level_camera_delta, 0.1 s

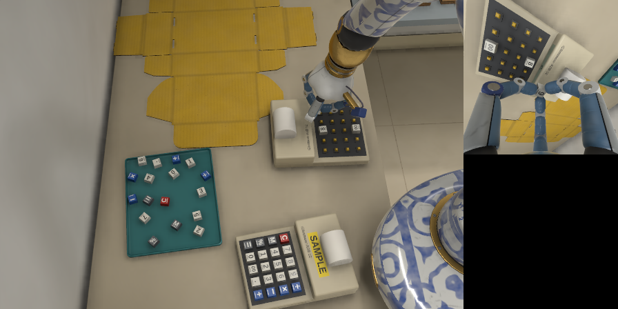R 145 877 580, -19 98 0, -98 -19 2, 17, tips 0 -15 132, 14 8 133, -15 8 133. Base. Camera 974, -4 88 48, 100 4 0

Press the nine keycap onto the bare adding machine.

R517534510501495500485t500503498i492498496m507497496 B500500500
